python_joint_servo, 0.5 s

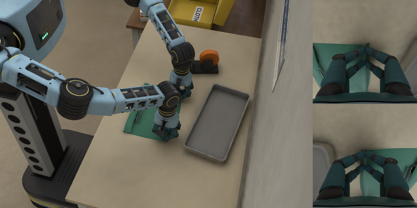R joints 77 14 -102 57 -93 70 45, 561 -97 21, 0 0 -100, -100 1 0, 0, tips 18 -8 128, 19 6 128, -19 6 128, -19 -8 129. L joints 75 15 -98 57 -97 72 44, 562 104 21, 0 0 -100, 100 -1 0, 0, tips 19 8 128, 19 -6 128, -19 -8 128, -19 7 128. Torso joints 808. Base. Camera 750 -859 1145, -18 61 -77, 96 28 0
right.servo_j([1.339, 0.247, -1.786, 0.989, -1.616, 1.218, 0.780])
right.gripper.move(0.000)
right.move_thumb(0.018, -0.008, 0.128)
right.move_index(0.019, 0.006, 0.128)
right.move_middle(-0.019, 0.006, 0.128)
right.move_ring(-0.019, -0.008, 0.129)
left.servo_j([1.300, 0.270, -1.708, 0.998, -1.689, 1.254, 0.761])
left.gripper.move(0.000)
left.move_thumb(0.019, 0.008, 0.128)
left.move_index(0.019, -0.006, 0.128)
left.move_middle(-0.019, -0.008, 0.128)
left.move_ring(-0.019, 0.007, 0.128)
torso.move(0.808)
base.move(0.000, 0.000, 0.000)

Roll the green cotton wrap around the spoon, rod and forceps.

right.servo_j([1.342, 0.251, -1.786, 0.996, -1.617, 1.220, 0.783])
right.move_thumb(0.018, 0.014, 0.114)
right.move_index(0.019, -0.027, 0.102)
right.move_middle(-0.019, -0.027, 0.102)
right.move_ring(-0.019, 0.028, 0.101)
left.servo_j([1.301, 0.274, -1.709, 1.006, -1.690, 1.254, 0.764])
left.move_thumb(0.019, -0.016, 0.113)
left.move_index(0.019, 0.026, 0.103)
left.move_middle(-0.019, 0.027, 0.102)
left.move_ring(-0.019, -0.026, 0.103)
